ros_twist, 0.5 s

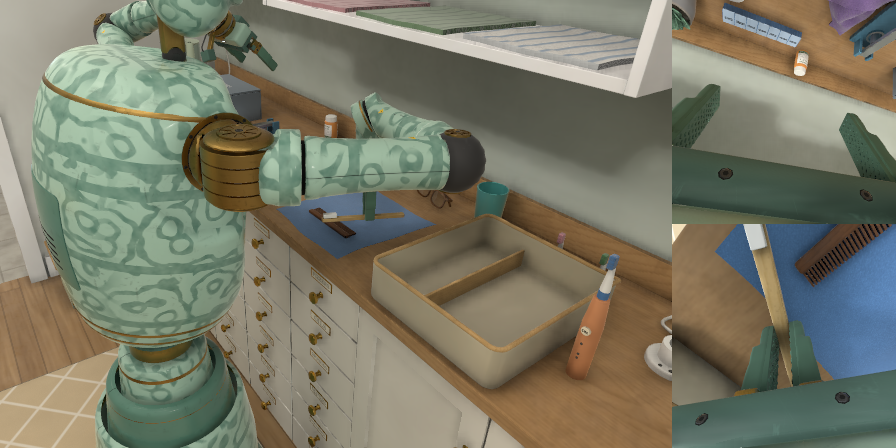R 441 -105 75, -1 -6 -100, 46 89 -5, 12. L 416 333 311, 70 14 -70, -21 98 0, 110. Base. Camera -200 -851 600, 52 70 -49, 81 -58 3

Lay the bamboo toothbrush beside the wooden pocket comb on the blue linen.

right_twist: {linear: {x: -0.008, y: 0.060, z: -0.004}, angular: {x: 0.06, y: -0.03, z: -0.69}}
right_gripper: {position: 0.010}
left_twist: {linear: {x: 0.000, y: 0.000, z: 0.000}, angular: {x: 0.00, y: 0.00, z: 0.00}}
left_gripper: {position: 0.110}
cmd_vel: {linear: {x: 0.000, y: 0.000}, angular: {z: 0.000}}
